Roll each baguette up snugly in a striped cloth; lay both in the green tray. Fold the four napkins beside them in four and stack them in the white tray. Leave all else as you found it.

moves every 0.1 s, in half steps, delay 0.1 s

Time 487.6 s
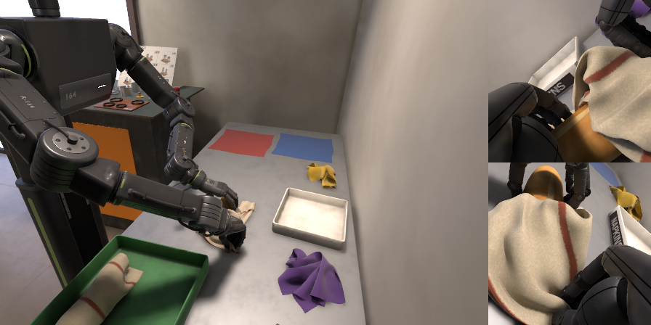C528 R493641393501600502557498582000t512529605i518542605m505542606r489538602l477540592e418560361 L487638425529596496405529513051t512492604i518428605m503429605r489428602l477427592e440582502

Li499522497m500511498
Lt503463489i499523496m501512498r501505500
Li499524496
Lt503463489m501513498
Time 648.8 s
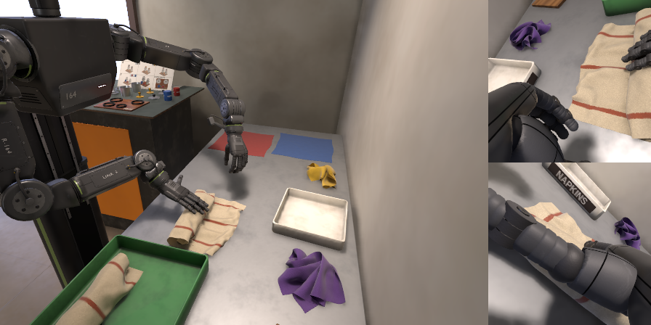C528 R455642428513599496596487475081t602501526i523619583m504629586r485620584l468604571e375596379 L490617459475596507452481586032t513483604i518439605m503438605r490438602l477436592e455543536

R526510492497500489500
R526510492497500489500
R523508493499500490500
R518506492498500492500
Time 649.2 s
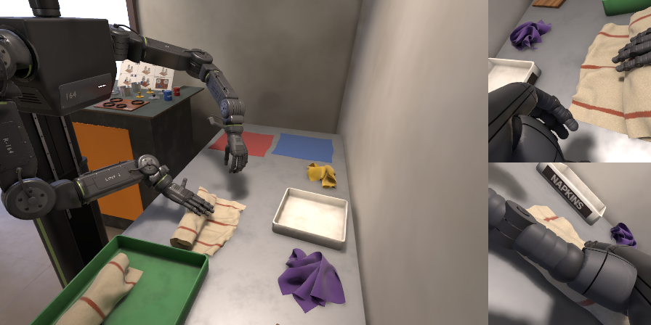C528 R459644427519598494595480475081t602501526i523619583m504629586r485620584l468604571e375596381 L490617459475596507452481586032t513483604i518439605m503438605r490438602l477436592e455543536

R512504495
hold
hold
hold
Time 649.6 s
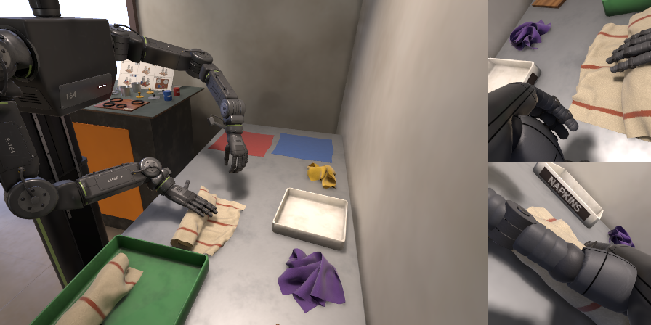C528 R462645427522597494594477475081t602501526i523619584m504629586r485620584l468604571e376596381 L490617459475596507452481586032t513483604i518439605m503438605r490438602l477436592e455543536

hold
R504502498501500498500
R510504494499500497500
R516506493
R520504493499500497500
R523504493
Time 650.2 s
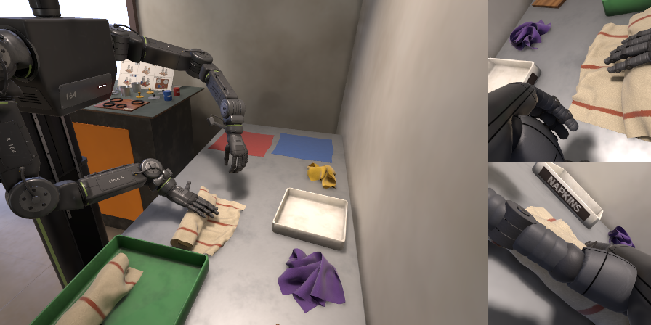C528 R463645426523597493594476475081t602501526i523619584m504629586r485620584l468604571e377596382 L490617459475596507452481586032t513483604i518439605m503438605r490438602l477436592e455543536

R523502493
R523502493
R523502493
R521502492
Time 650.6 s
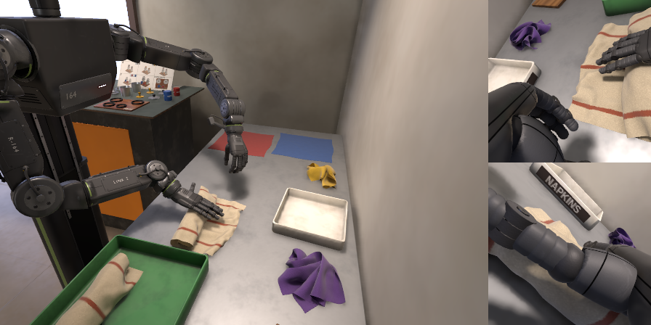C528 R467646425523597493594476475081t602501526i523619584m504629586r485620584l468604571e380596382 L490617459475596507452481586032t513483604i518439605m503438605r490438602l477436592e455543536

R518502492
hold
hold
hold
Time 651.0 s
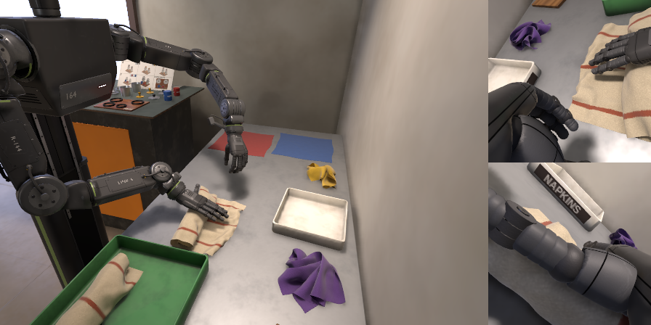C528 R471647424523597493594476475081t602501526i523619584m504629586r485620584l468604571e382595383 L490617459475596507452481586032t513483604i518439605m503438605r490438602l477436592e455543536

hold
R498494499
R498490499
R496482500
R492474502
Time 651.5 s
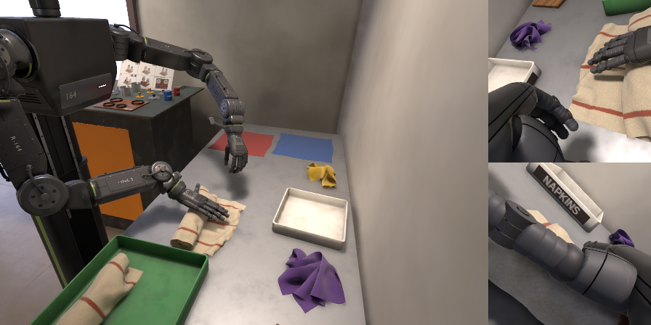C528 R471646424523597493594476475081t602501526i523619584m504629586r485620584l468604571e382595383 L490617459475596507452481586032t513483604i518439605m503438605r490438602l477436592e455543536

R482472503499500497500e493500489
R468474507499500495500e484502488
R455478509498500492500
R446482512499500490500
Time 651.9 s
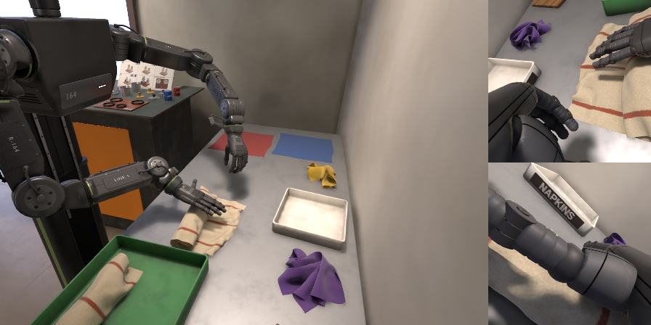C528 R468641425525597493593474475081t602501526i523619584m504629586r485620584l468604571e381596381 L490617459475596507452481586032t513483604i518439605m503438605r490438602l477436592e455543536

R444486513498500492500
R445488514498500492500
R456492511
R469494510499500495500
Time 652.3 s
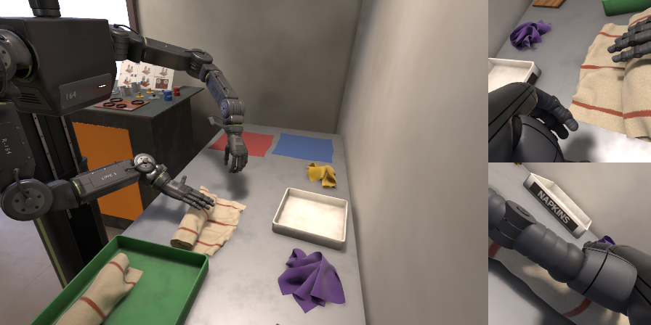C528 R459639427530595492592469476081t602501526i523619584m504629586r485620584l468604571e374597380 L490617459475596507452481586032t513483604i518439605m503438605r490438602l477436592e455543536

R482496503
hold
hold
hold
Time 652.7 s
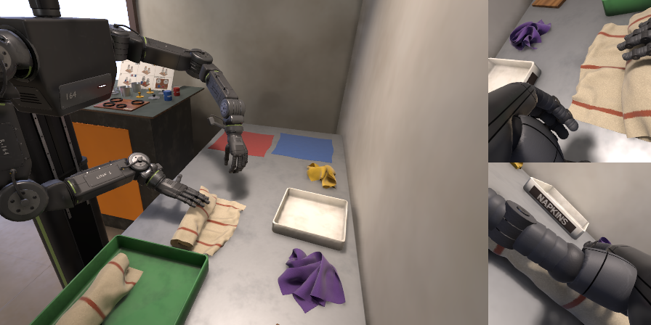C528 R456638428532594491591467476081t602501526i523619584m504629586r485620584l468604571e371597380 L490617459475596507452481586032t513483604i518439605m503438605r490438602l477436592e455543536

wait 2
R496504500
R495508501
R493514500
R492518502
R493518500
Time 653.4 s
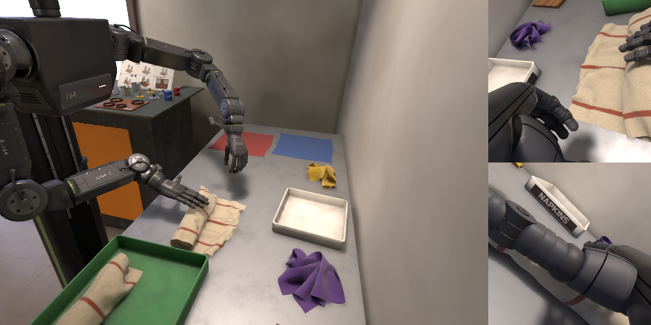C528 R456640428532594491591467476081t602501526i523619584m504629586r485620584l468604571e370597380 L490617459475596507452481586032t513483604i518439605m503438605r490438602l477436592e455543536

R493518500
R496512500
R497508501
hold
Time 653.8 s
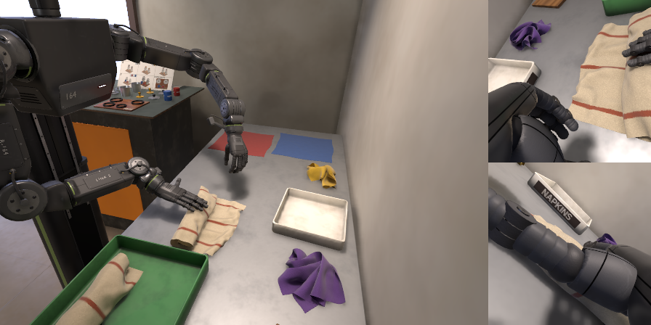C528 R455643428532594491591467476081t602501526i523619584m504629586r485620584l468604571e370597381 L490617459475596507452481586032t513483604i518439605m503438605r490438602l477436592e455543536

R498502499
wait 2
R497502498
R497504498
hold
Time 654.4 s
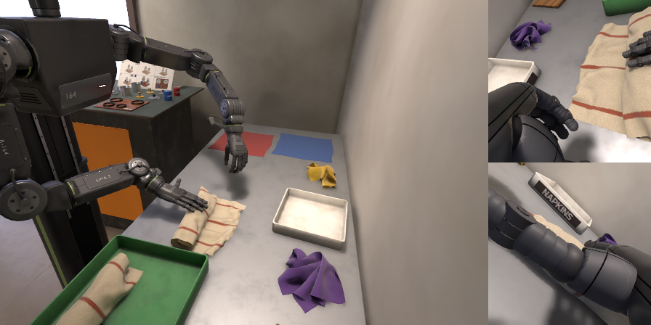C528 R455643428532594491591467476081t602501526i524620582m504629586r485620584l468604571e370597381 L490617459475596507452481586032t513483604i518439605m503438605r490438602l477436592e455543536

R498504499
hold
hold
R496504500
R496506500
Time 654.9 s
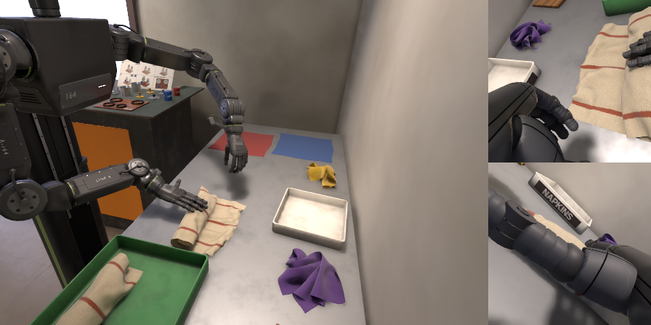C528 R455643428532594491591466476081t602501526i524621582m504629586r485620583l468604571e370597381 L490617459475596507452481586032t513483604i518439605m503438605r490438602l477436592e455543536

Re506498497
hold
hold
hold
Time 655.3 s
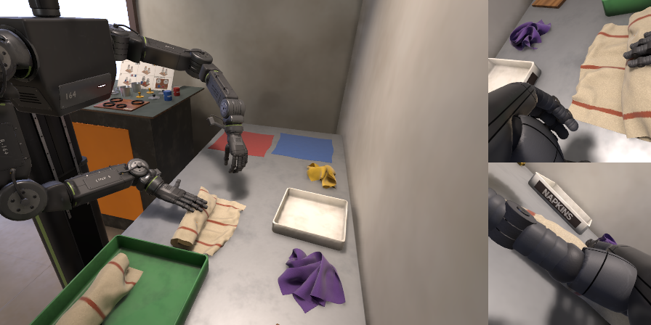C528 R455644428533594491591466476081t602501526i523621581m504629586r485621583l468604570e370597381 L490617459475597507452481586032t513483604i518439605m503438605r490438602l477436592e456543536

hold
R506506497
R516508493
R524510491
R527510490
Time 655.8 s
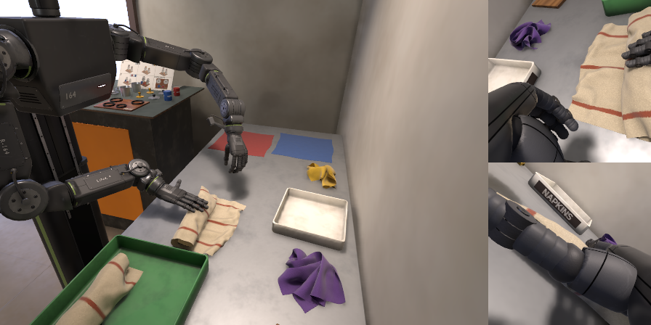C528 R456644428533594491591466476081t602501526i523621581m504629586r485621583l467604570e371597381 L490617459475597507452481586032t513483604i518439605m503438605r490438602l477436592e456543536

R527510490
R526510492
R518510492
hold
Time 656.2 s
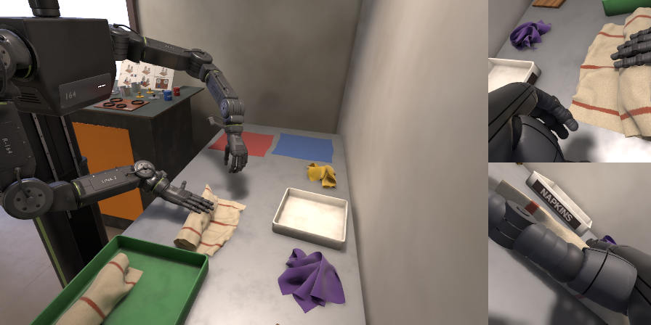C528 R461644427533594491591465476081t602501526i524622580m504629586r485621583l468605569e374597381 L490617459475597507452481586032t513483604i518439605m503438605r490438602l477436592e456543536

hold
hold
hold
Ri500498502
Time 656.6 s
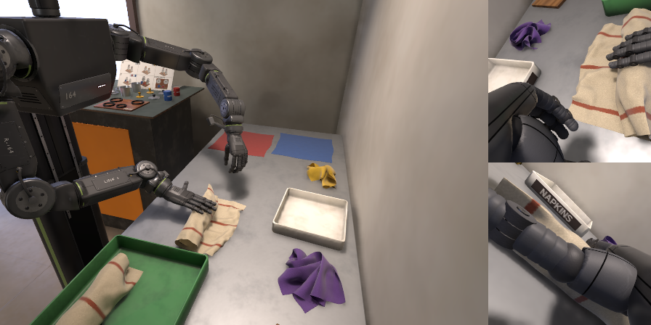C528 R462644427533594491591466476081t602501526i524622580m504629586r485620583l468605569e375597382 L490617459475597507452481586032t513483604i518439605m503438605r490438602l477436592e456543536

R500510496
R509508493
R517508491
R525510489i500498502
R527510490
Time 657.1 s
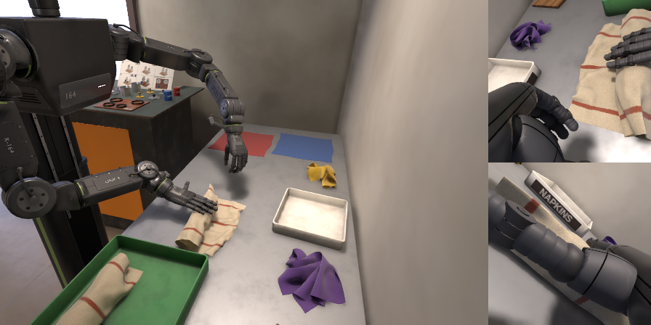C528 R464644426533594491591466476081t602501526i524622579m504629586r485620583l468605570e376597382 L490617459475597507452481586032t513483604i518439605m503438605r490438602l477436592e456543536

R525512489
R522512490
R515512490i500498502
hold
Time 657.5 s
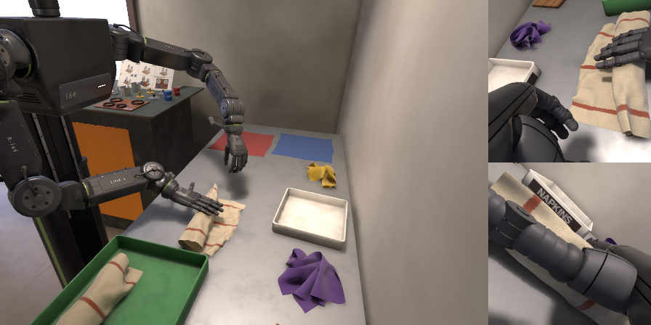C528 R468644425533594491591465476081t602501526i524622579m504629586r485620584l468605570e379596382 L490617459475597507452481586032t513483604i518439605m503438605r490438602l477436592e456543536

hold
Ri500499502
hold
hold
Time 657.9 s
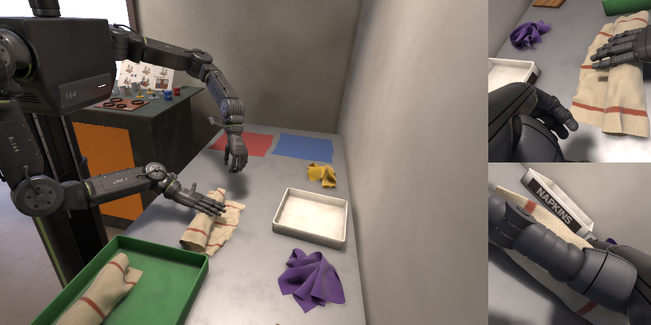C528 R470645425533594491591466476081t602501526i525622580m504629586r485620583l468605570e379596382 L490617459475596507452481586032t513483604i518439605m503438605r490438602l477436592e456543536

R497510498
hold
R505508496
R516506493
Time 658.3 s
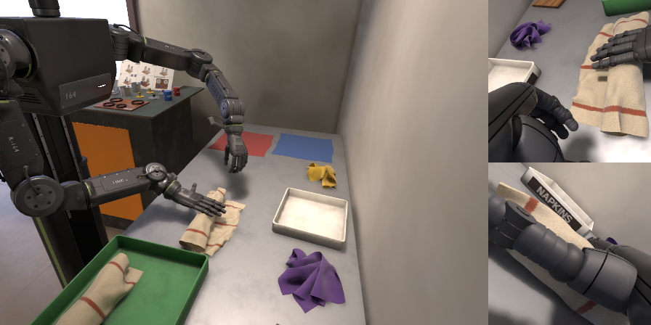C528 R470645424533594491591466476081t602501526i525622579m504629586r485621582l468605570e380596382 L490617459475597507452481586032t513483604i518439605m503438605r490438602l477436592e456543536

R523506493
R527506490e525494501
R527508490e525494501
R524508491e525494501
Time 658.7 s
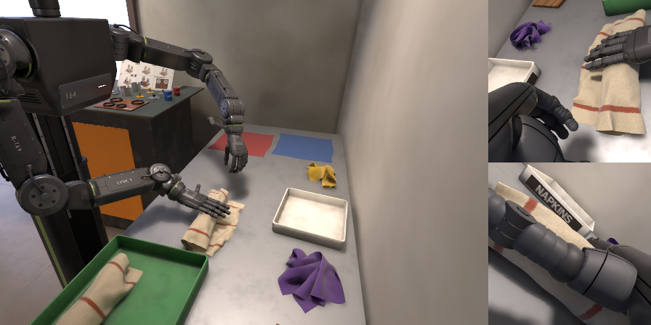C528 R474645423532594491591467476081t602501526i525622580m504629586r485620583l468605570e382596383 L490617459475596507452481586032t513483604i518439605m503438605r490438602l477436592e456543536

R517506494
R509504496
hold
hold
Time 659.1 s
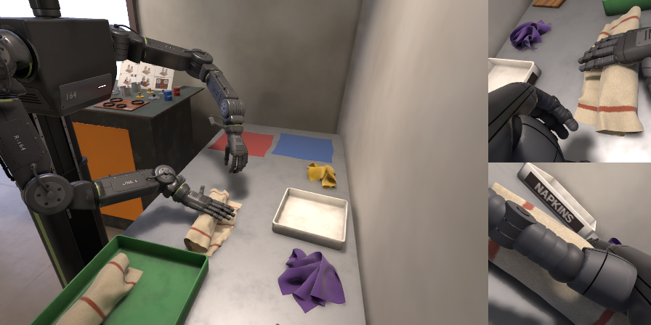C528 R477646423532594491591467476081t602501526i525621581m504629586r485620584l468604571e385595383 L490617459475596507452481586032t513483604i518439605m503438605r490438602l477436592e455543536

hold
R508504495
R516506493
R523508493
R526506492
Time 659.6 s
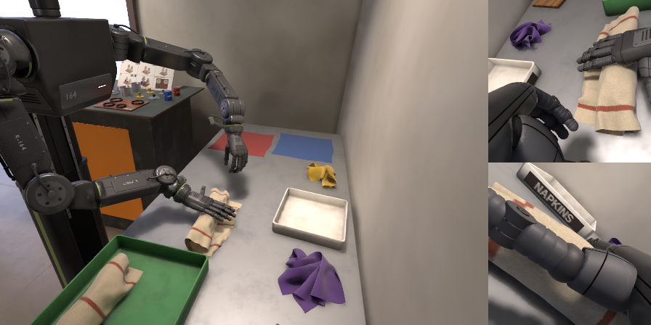C528 R478647422532594491591467476081t602501526i525621581m504629586r485620584l468604571e386595383 L490617459475596507452481586032t513483604i518439605m503438605r490438602l477436592e455543536

R526506492
R523504493
R516502493
hold
